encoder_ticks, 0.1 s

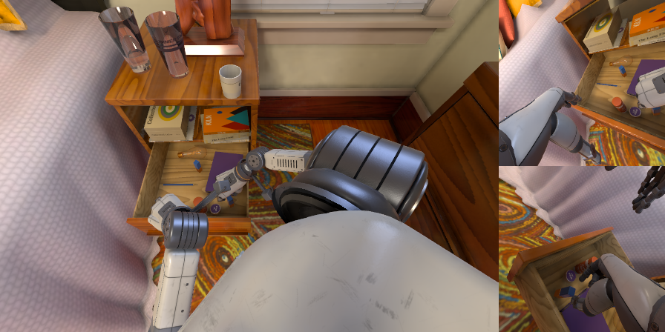R joints -11 45 -21 92 74 -40 -72, 316 -222 111, 12 -6 -99, 42 91 0, 18, tips 15 24 124, 15 69 125, 6 44 75, -10 40 66, -21 39 60. L joints 5 -1 -59 113 -27 -96 52, 318 -64 260, 0 0 -100, -100 0 0, 96, tips 15 12 123, 21 -106 124, 4 -106 125, -13 -107 122, -28 -104 102. Torso joints 291. Head -50 60. Camera 83 -52 799, 32 -39 -86, -77 -64 0
1917,2557,1809,3092,2891,1593,1229,18,15,24,124,15,69,125,6,44,75,-10,40,66,-21,39,60,2110,2034,1374,3331,1736,961,2639,96,15,12,123,21,-106,124,4,-106,125,-13,-107,122,-28,-104,102,291,1475,2726

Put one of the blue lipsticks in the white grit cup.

1936,2535,1800,3038,2916,1599,1177,18,15,23,124,15,70,125,6,44,75,-10,40,66,-21,39,60,2110,2034,1374,3331,1736,961,2639,96,15,12,123,21,-106,124,4,-106,125,-13,-107,122,-28,-104,102,291,1475,2727
